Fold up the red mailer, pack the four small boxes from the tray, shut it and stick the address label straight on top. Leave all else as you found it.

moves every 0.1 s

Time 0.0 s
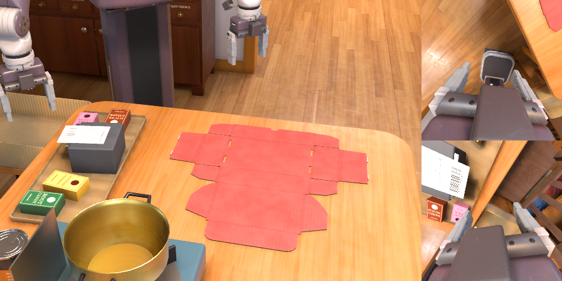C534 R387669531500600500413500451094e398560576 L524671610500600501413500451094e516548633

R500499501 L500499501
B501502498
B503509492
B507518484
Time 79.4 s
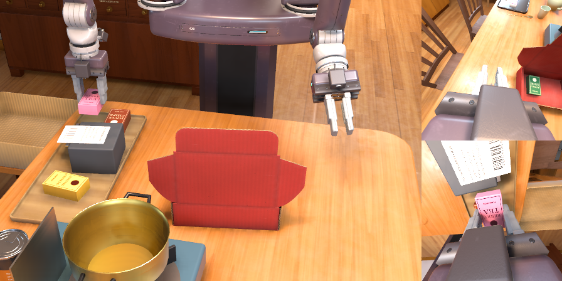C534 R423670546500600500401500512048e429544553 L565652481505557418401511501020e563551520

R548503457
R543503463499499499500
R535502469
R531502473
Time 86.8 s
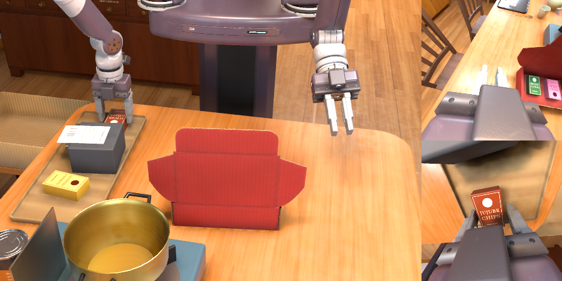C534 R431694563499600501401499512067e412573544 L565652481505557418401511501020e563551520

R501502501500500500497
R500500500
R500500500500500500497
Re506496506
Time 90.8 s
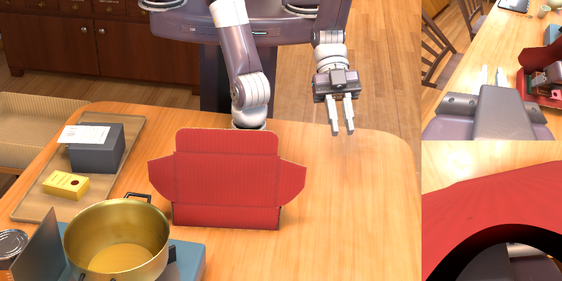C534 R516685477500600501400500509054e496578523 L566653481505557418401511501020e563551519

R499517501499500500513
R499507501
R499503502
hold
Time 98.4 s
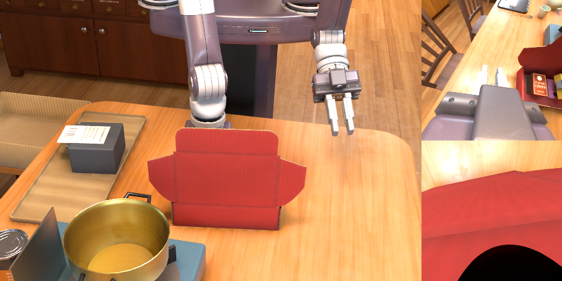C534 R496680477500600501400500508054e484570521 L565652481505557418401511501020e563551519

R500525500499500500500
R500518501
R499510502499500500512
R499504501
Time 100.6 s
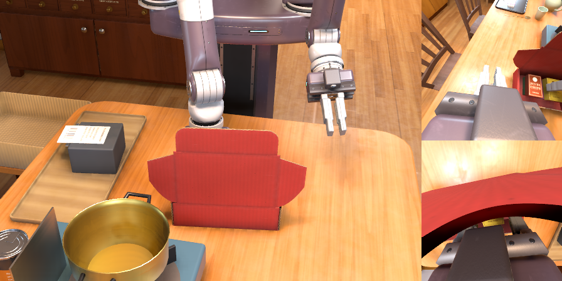C534 R495680478501600491400502508066e484566523 L560651479504557418400510502014e557549520

R492480507486500497500 L480491497500500501500
R492489505486500497500 L484493496500500501500
R496491505487499495500 L485494496
R495490507485499495500 L483493496500501501500
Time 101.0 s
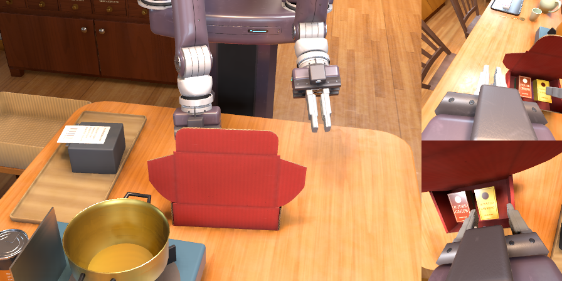C534 R492674480506595471401509507066e481557528 L552648478504558418400509502014e550545523

R488487510477500496500 L476490494
R484484512470501496470 L468487492501501501500
R483482513467501496500 L465486492501501501500
R482479511471497497500 L464486492501501502500
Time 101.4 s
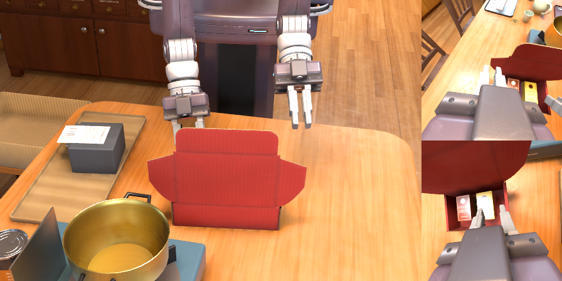C534 R486668484512577437401517502036e477555531 L541643474502559419400507503014e542541528

R477472502485485502500 L465486491501501502500
R472467493498473507500 L465486491
R468466489503468510500 L465486491501501501500
R468470488503466510500 L465486491501501502500
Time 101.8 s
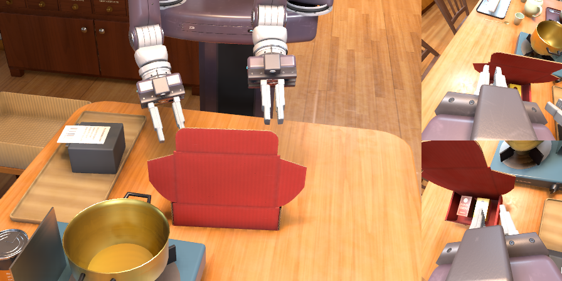C534 R475655483528571435405509469036e460547536 L526638470500560420400505504014e534537534

R474480485502465508500 L466486492
R479491482502465506500 L466486491500501502500
R484500480501465503500 L466486490501501502500
R488504479500465501500 L466487491501501502500
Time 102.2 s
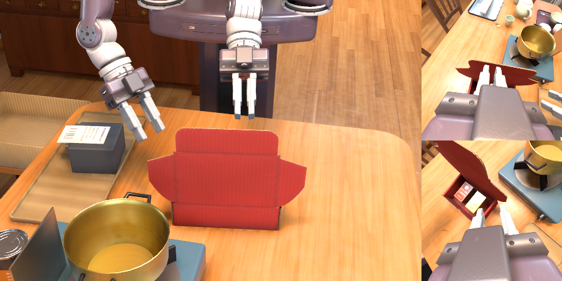C534 R467650476547575453427503432036e447547534 L513633466498560420400503505014e529535538

R490507480500464500500 L466486492
R491508481500465499500 L467486492500501501500
R492508480500465499500 L466486491501501502500
R493507482500470500500 L470488492
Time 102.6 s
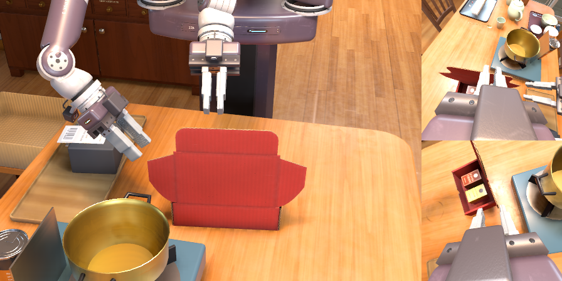C534 R462653466566574487476504403036e441566524 L496627462496561421400501506014e524535540

R497504491500483500500 L484492496500501501500
R501500498499494500500
hold
hold
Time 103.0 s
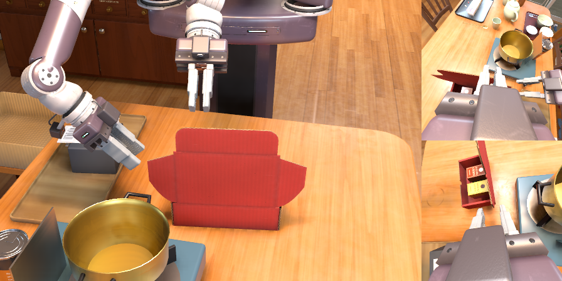C534 R461654463567575498492504400036e441575521 L492625460495561421400500507014e523536540

hold
hold
R501500500 L502500500
R502499500
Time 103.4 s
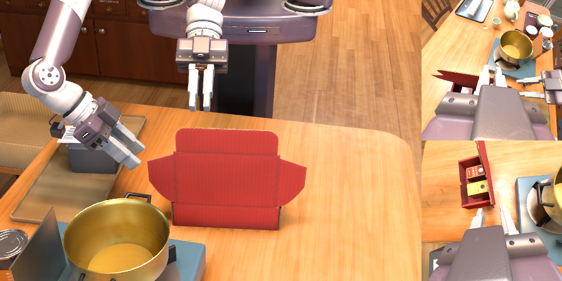C534 R461655463567574497492504400036e441575521 L492626460495561421400500507014e523536540

L502499501
R502499501
hold
hold
R506504501 L501502498
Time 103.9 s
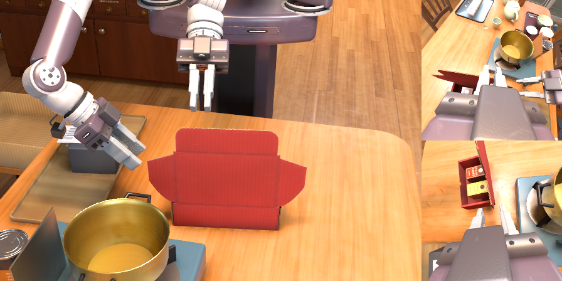C534 R462655463567574497492504400036e441575520 L492626460494561421400500507014e523536540

R514512500 L501506495
R519517500 L501510493
R520518500499500500464 L500510492
R514513500 L500510493
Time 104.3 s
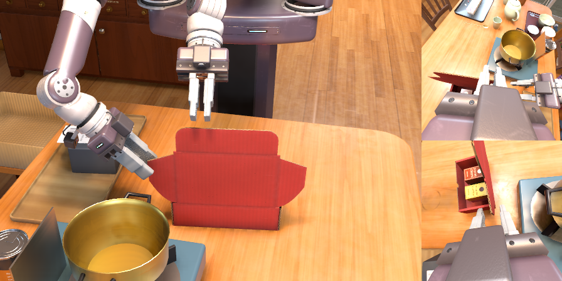C534 R468661463567574497492503400036e444578519 L492629457495561421400500507014e522539537

R507506500 L500509493
R503500501 L500510493
L500510493
L501509502
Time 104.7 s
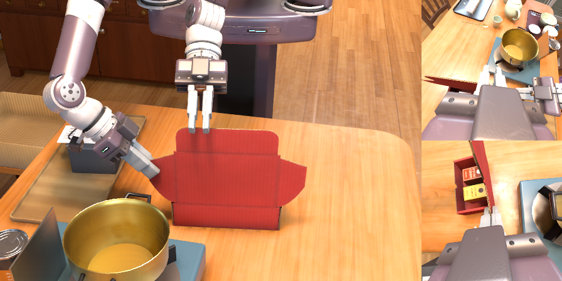C534 R469663463567574496492503400006e445579519 L491634454495561421400500507014e521543533

L502506515
L503506525
L503508528
L503516527
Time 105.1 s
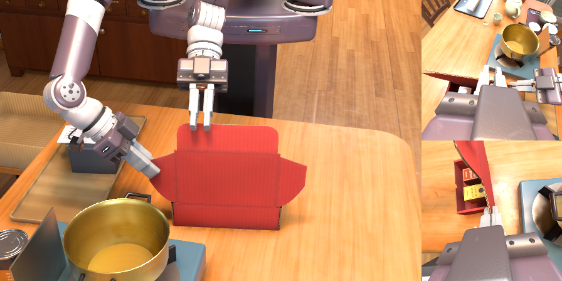C534 R470663463567574496492502400006e445579519 L492636462494560420400500507014e519542536

L503522523
L503526517500500500500
L502526512497500500500
L502525506495500501500
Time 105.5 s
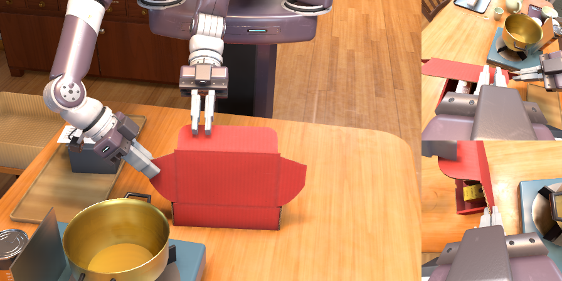C534 R470663463567574496492502400006e445579519 L492644469494559419400500507014e515547536

L502525502494500501500
L502523496494500500500
L501520492494500500500
L504502507496500500500
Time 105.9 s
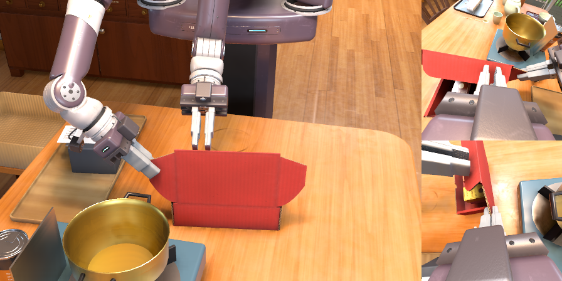C534 R470663463567574496492502400006e445579519 L492653467494550414400500507014e510558532

L508480530499500500522
L522470537503503498500
L541475527507507496500
L557485512511510495500
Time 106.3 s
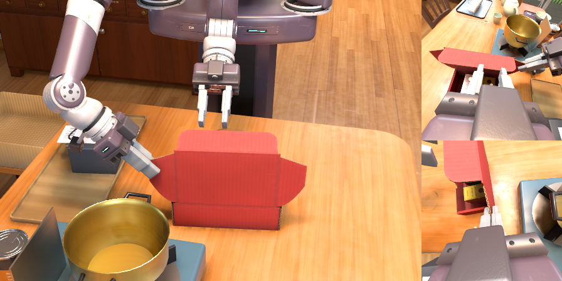C534 R470663463567574496492503400006e445579518 L501644479491553416401502512036e516546538

L564492503513511494500
L564497498513515494500
L562501495512521495500
L555506492510526497500
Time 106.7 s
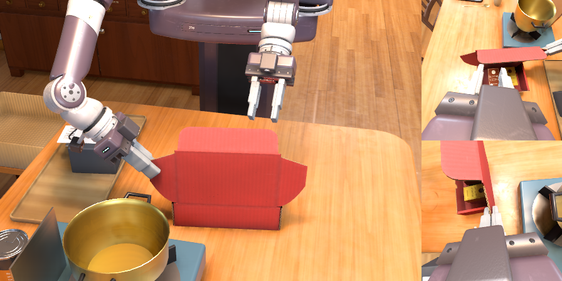C534 R470663463567574497492503400006e445579518 L526643479478568431406505535036e544535533

L546510490508529499500
L537512488506531500500
L532513487505533500500
L525513486504534500500
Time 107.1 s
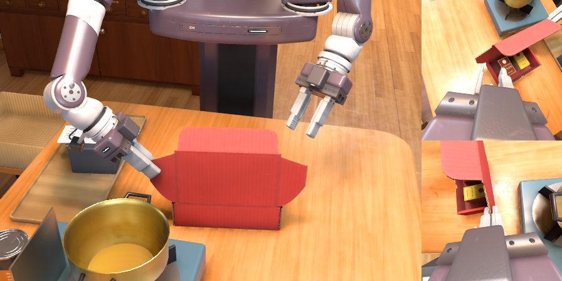C534 R470663463567574497492503400006e445579519 L543647473451574453431500572036e568540525

L517512485503534500500
L509511483502534500500
L503511481501534500500
L500511480500534500500
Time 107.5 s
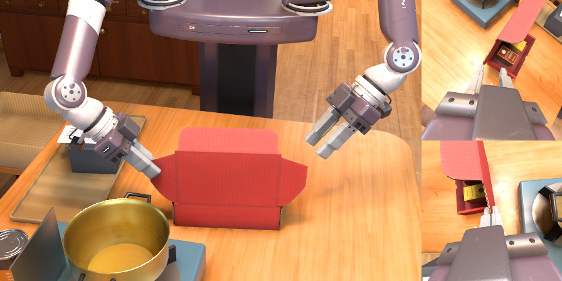C534 R470663463567574497492503400006e445579519 L548652465435574484473497596036e576554515

L499510479500533500500
L499507484500524500500
L500503493499512500500
hold
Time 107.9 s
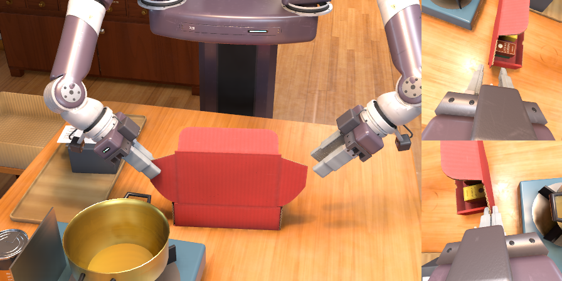C534 R470663462567574497492503400006e445579519 L548656458433574508507496600036e575570507

hold
hold
hold
hold
L498499502
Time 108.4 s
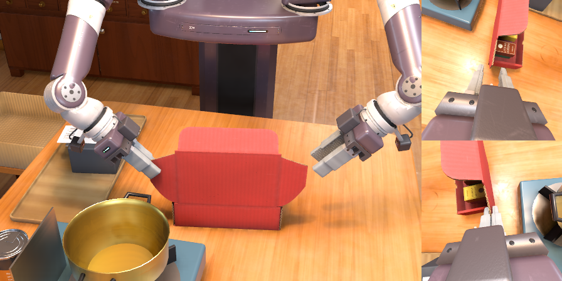C534 R470663463567574497492503400006e445579519 L548656458433574507507497600036e575569507

L498498502
hold
hold
L499501501
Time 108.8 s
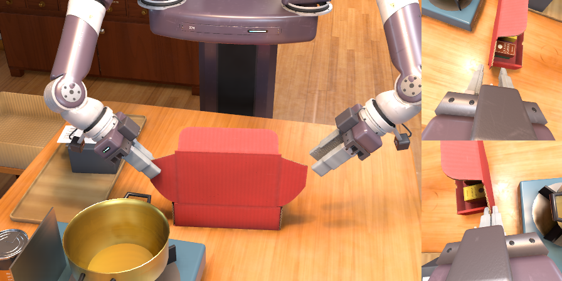C534 R470663463567574497492503400006e445579519 L547655458433574507507497600036e575569507

L494507502
L488514503499499500500
L485518504498499500500
L485516504497499500464
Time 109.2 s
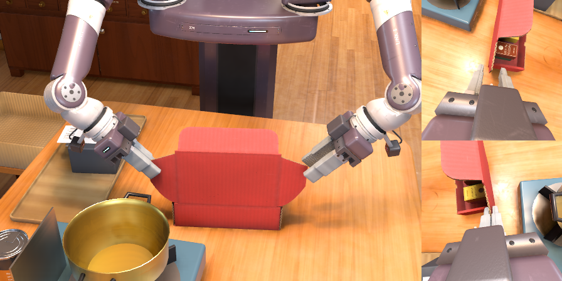C534 R470663463567574497492503400006e445579519 L543661459433574505506499600036e573571506

L490511503
L496504501
L498503502
R501500501500502500500 L497504503500498500500
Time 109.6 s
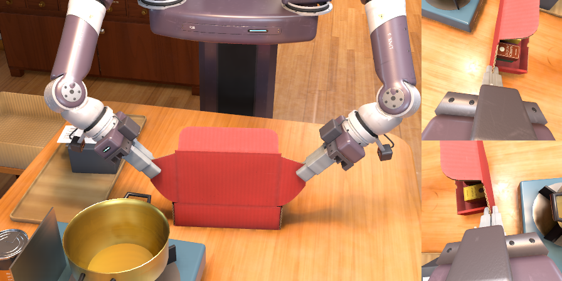C534 R470663463567574496492503400006e445579518 L541663459433574503506501600002e572571506

R504500503498512500500 L497503506500487500500
R506500507497524500500 L496503510500475501500
R509499512498532501500 L494503513501467501500
R511499513499535501500 L492503514501465501500
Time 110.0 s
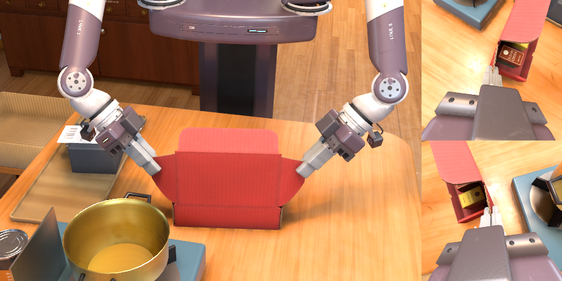C534 R471663465563574475463500407006e445567522 L541663462435574482475501597002e573562510

R512500511500537500500 L490502513501464500500
R512500511501536500500 L488502513502464500500
R513500511501536500500 L487502512502464500500
R514500510501537499500 L486502512501464501500e462493505
